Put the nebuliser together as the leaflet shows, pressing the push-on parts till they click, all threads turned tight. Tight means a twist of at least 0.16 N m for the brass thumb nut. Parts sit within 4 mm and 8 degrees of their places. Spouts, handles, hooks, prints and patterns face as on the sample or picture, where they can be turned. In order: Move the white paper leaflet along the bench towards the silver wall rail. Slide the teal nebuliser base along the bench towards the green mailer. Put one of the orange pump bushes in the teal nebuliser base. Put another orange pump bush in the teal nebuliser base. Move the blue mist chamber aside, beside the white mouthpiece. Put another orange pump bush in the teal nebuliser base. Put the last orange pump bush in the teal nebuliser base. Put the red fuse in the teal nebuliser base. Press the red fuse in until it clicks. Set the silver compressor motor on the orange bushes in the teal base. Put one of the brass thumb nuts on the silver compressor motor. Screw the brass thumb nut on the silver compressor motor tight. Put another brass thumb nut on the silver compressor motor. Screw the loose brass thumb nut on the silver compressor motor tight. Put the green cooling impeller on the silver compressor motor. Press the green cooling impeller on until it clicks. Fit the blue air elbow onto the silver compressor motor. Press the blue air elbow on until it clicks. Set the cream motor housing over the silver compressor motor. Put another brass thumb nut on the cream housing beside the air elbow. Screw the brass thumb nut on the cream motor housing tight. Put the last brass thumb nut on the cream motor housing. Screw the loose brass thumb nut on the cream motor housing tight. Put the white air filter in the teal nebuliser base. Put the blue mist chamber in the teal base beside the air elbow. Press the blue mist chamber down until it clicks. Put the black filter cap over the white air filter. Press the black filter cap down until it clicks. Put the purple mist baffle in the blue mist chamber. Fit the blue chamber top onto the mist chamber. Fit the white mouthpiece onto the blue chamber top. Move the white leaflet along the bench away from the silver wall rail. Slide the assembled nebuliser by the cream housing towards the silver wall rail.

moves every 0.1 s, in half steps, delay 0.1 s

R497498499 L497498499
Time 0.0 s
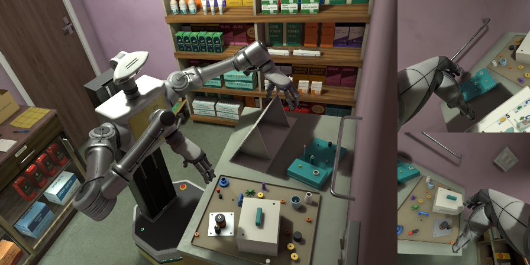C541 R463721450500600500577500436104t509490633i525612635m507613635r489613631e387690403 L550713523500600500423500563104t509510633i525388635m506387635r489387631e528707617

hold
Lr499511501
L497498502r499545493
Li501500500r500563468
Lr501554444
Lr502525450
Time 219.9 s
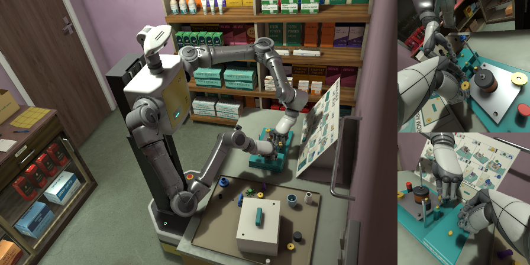C541 R533780513514595526598489485002t517542634i526561636m507558634r489543571e438771452 L552783535501600499578500563016t517462633i526428635m507431635r489456566e548709627

Rt499494502m500508505 L498498501502608499500t500494498r500499497e497504388
L498500501502594499500t500496499i500505499m500503499r500500499
Rm499508505 L501498502502554499500t500499500i500501500m500501500r500501501
Rt499492502m499509506 L501498504502504499500t500499500i500499500m500499500r500501502
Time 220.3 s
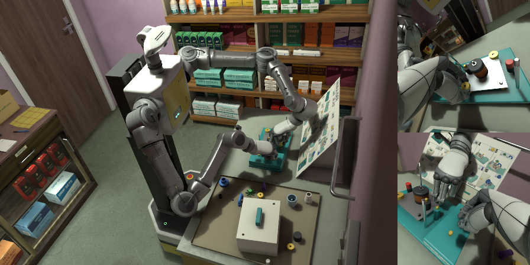C541 R533780513514595526598489486002t517542634i526561636m507559634r489543571e438771452 L552783534500600499600500503017t516463633i526429635m507432635r489456563e548711607

L502500506502450499500t500500499i500498500e505496543
Rt498491502m500510506 L502500506502414499500m500499500
L501500504501396502500t500500499i500499500m500499500
Rm500511506 L501500502501392502500e500486603
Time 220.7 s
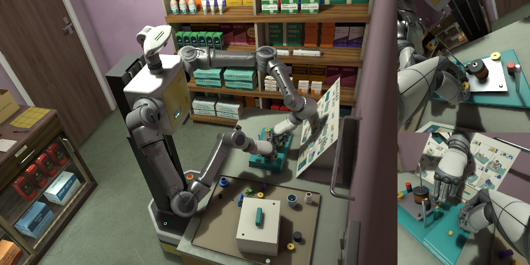C541 R533780513514595526598489486002t517542634i526561636m506558634r489543571e438771452 L552783535501600500598499518020t516465633i526427635m507429635r489457565e549710613

Rt498490501m500512506 L503500501498390501500i500501500m500501499
L502500499498394501500t500500501m500502499
Rt498489502m500513507 L500500500498404501500e492462571
Rm500514507 L500498500498414501500i499503499
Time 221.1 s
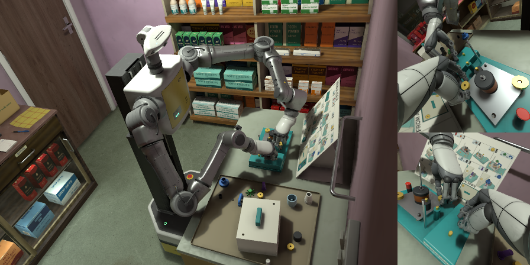C541 R533780513514595526598489486003t517541633i526561636m506558634r489543571e438771452 L552783535501600501560499580021t516465632i526426636m507429635r489457565e548706632

L497496499496436500500t499502502i499501500m500499501r500500507
Rm501515508 L495496498t499503501
Rt498489503m501516508 Lt500499500i499503500m500501500r500500504
L499500498498502501500t501491497i500507498m500506498r500499498
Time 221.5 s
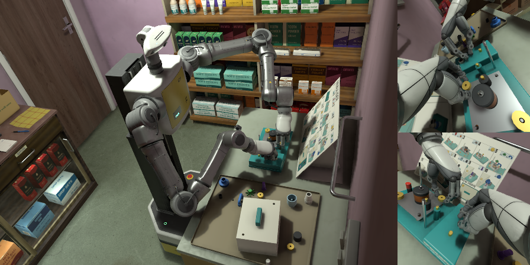C541 R533780513514595526598489485003t517541634i526561636m506559634r489543571e438771452 L552783535500600501521499598022t516466634i526426636m507429635r489457568e547701640

Rm501517508 L502502499500518500500t501487496i499508498m500507497r500500497
Rt498488503m501518508 L502502499502548499500t500492498i500506499m500505499r500500497e505522473
Rt498487503 L499500498502572499500t500495499i499506499m500502500r500500497
Rm501518508 L499500498501590502500t500495498i499508498m500503499r500500497
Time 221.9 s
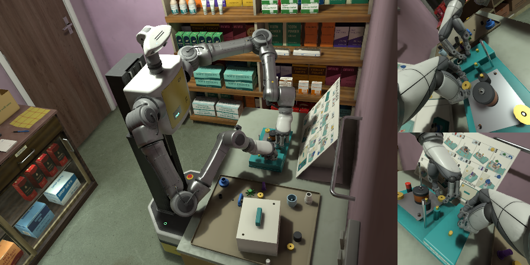C541 R533780513514595526598489485002t517542634i526561636m507559634r489543571e438771452 L552783535501600500534499594016t517462633i526428635m507432634r489457568e547702638

Rm501519508 L499500498501600502500t500493498m500504498r500500497
Rt497486503 L497500499501606502500t500492498r500499497
Rt497485503m501520509 L498500501500606500500t500492498r500499497
L498500501500606500500t500492498r500499497e498508392
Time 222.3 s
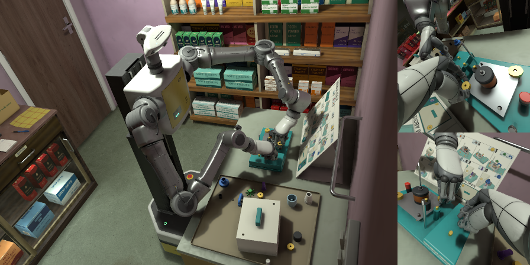C541 R533780513514595526598489485002t517542634i526561636m507559634r489543571e438771452 L552783534500600499585500552016t516463633i525429635m507432634r489456564e549710624

Rt497484503 L500500500502602499500t500493498i499506499m500503499
Rt497484502m500520508 L501500502504568499500t500497500i500502500m500501500r500500501
Rm500520508 Lt500501500i500499500m500499500
Rm500520508 L501500504502502499500
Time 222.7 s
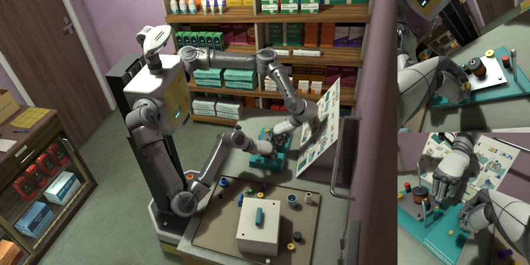C541 R533780513514595526598489485004t517541635i526561636m507560635r489543571e438771452 L552783534499600499600500493017t516463633i525429635m507432634r489455561e548712606

Li500499500m500499500
R497534499m500520508 Lt500501500i500499500m500499500
Rt498488502 Li500498500m500499500
Rm500521508 Li500499500
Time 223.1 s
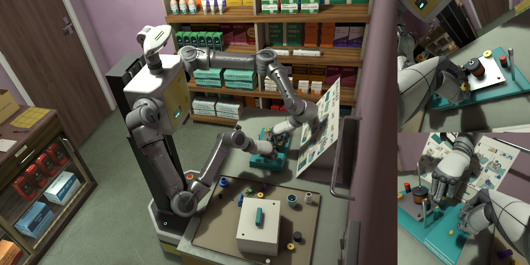C541 R533780513514595526598489485007t516538634i526561636m507561635r489543571e438771452 L552783535500600500599500488020t516465634i525427636m507430635r489455563e548712605

Rt498489502 Li500501500m500499500
L502500499i500502500
Rt498490502 L502502499
L502502499
Rt498491502m501521507
hold
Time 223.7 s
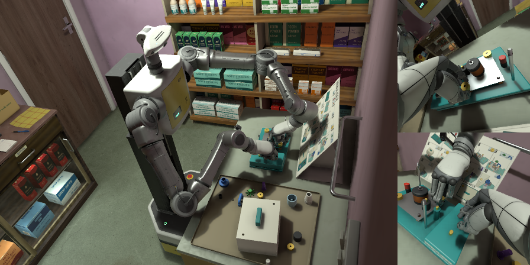C541 R533780513515595526598489485007t516538634i526561636m507561635r489543571e438771452 L552783535500600500599500489021t516466634i525428636m507428635r489455563e548712605

Rt498492502
L500500500500480500500i500501500
Rt498492502 L500500500500442500500e505498558
Rm500519507 L501502502500408500500m500501500
L500502504500394500500e504488607
